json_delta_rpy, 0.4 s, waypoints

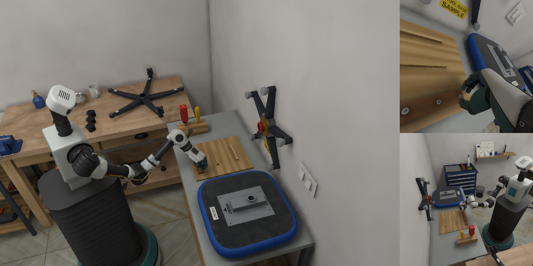R 570 -283 57, 1 -1 -100, 49 -87 1, 20, tips 15 29 124, 24 64 125, 6 64 125, -10 41 66, -21 39 59. Base. Camera -69 -1362 1337, 40 66 -64, 82 -57 -7

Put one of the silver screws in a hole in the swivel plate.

{"arm": {"position": {"x": 0.0, "y": 1.2, "z": -5.6}, "rotation": {"roll": 0.4, "pitch": 0.3, "yaw": 0.3}, "thumb": {"thumb_x": 0.1, "thumb_y": -0.4, "thumb_z": 0.0}, "index": {"index_x": 0.0, "index_y": 0.1, "index_z": -0.2}, "middle": {"middle_x": 0.0, "middle_y": 0.6, "middle_z": -0.1}, "ring": {"ring_x": 0.0, "ring_y": 0.1, "ring_z": -0.1}, "little": {"little_x": 0.2, "little_y": -0.1, "little_z": 0.0}}, "base": {"forward": 0.0, "left": 0.1, "turn_left": 0.0}}
